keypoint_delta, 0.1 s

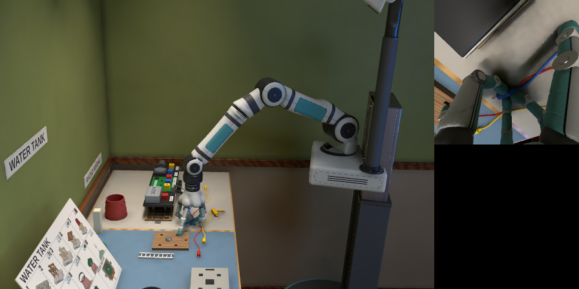R -80 902 1615, -2 100 -4, 100 2 -3, 11, tips 0 -11 131, 111 -35 131, 9 12 129, -8 12 133, -112 -36 130. Base. Camera 902, 1 33 94, 100 -3 0

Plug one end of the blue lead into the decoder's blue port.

R501490500510499499489499500t500506495i494501505m498497499r505492494l506501505 B500500500
